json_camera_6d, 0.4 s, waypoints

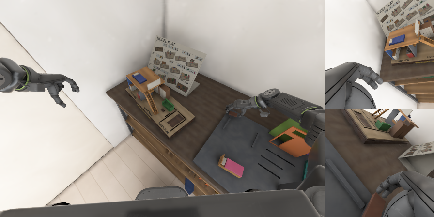R 429 30 725, -1 61 79, -87 -39 30, 58, tips 13 4 105, 20 74 105, 6 74 105, -9 33 55, -18 33 50. L -332 -43 426, 0 61 79, -11 78 -61, 60, tips 13 -3 105, 20 -75 105, 5 -75 105, -8 -33 56, -18 -33 50. Base. Camera 640, 0 -61 -79
{"right": {"position": [0.429, 0.030, 0.725], "rotation": [-0.487, 0.688, -0.539, -0.874, -0.387, 0.295], "gripper": 0.058, "thumb": [0.013, 0.004, 0.105], "index": [0.020, 0.074, 0.105], "middle": [0.006, 0.074, 0.105], "ring": [-0.009, 0.033, 0.055], "little": [-0.018, 0.033, 0.050]}, "left": {"position": [-0.332, -0.043, 0.426], "rotation": [0.993, 0.092, -0.068, -0.114, 0.784, -0.610], "gripper": 0.060, "thumb": [0.013, -0.003, 0.105], "index": [0.020, -0.075, 0.105], "middle": [0.005, -0.075, 0.105], "ring": [-0.008, -0.033, 0.056], "little": [-0.018, -0.033, 0.050]}, "base": [0.000, 0.000, 0.000]}

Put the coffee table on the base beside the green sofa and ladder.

{"right": {"position": [0.429, 0.030, 0.726], "rotation": [-0.486, 0.689, -0.537, -0.874, -0.386, 0.296], "gripper": 0.047, "thumb": [0.013, 0.010, 0.105], "index": [0.020, 0.069, 0.105], "middle": [0.006, 0.068, 0.105], "ring": [-0.009, 0.033, 0.055], "little": [-0.018, 0.033, 0.049]}, "left": {"position": [-0.333, -0.043, 0.426], "rotation": [0.993, 0.092, -0.068, -0.114, 0.785, -0.609], "gripper": 0.060, "thumb": [0.013, -0.003, 0.105], "index": [0.020, -0.075, 0.105], "middle": [0.005, -0.075, 0.106], "ring": [-0.008, -0.033, 0.056], "little": [-0.018, -0.032, 0.050]}, "base": [0.000, 0.000, 0.000]}
